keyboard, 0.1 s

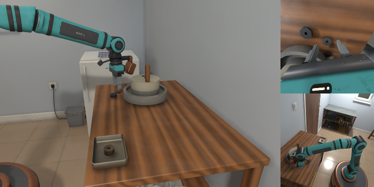R -133 340 996, 0 100 0, -46 0 89, 61. Camera 1185, 0 37 93, 100 1 0

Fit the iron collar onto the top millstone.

-
